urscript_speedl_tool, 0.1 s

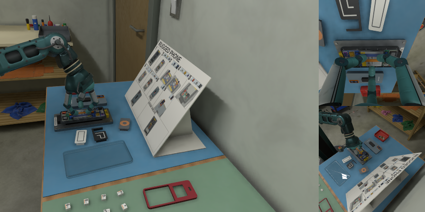R -243 443 709, -5 99 13, -99 -7 15, 29, tips 0 -23 152, 20 11 152, -20 11 152. Base. Camera 498, 5 49 87, 100 -9 0

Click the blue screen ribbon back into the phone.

speedl(in_tool([0.004, -0.004, 0.004, 0.00, 0.00, 0.04]), a=5)
rq_move(203)
set_thumb([0.000, 0.000, 0.000])
set_index([0.000, 0.000, 0.000])
set_middle([0.000, 0.000, 0.000])
set_base([0.000, 0.000, 0.00])
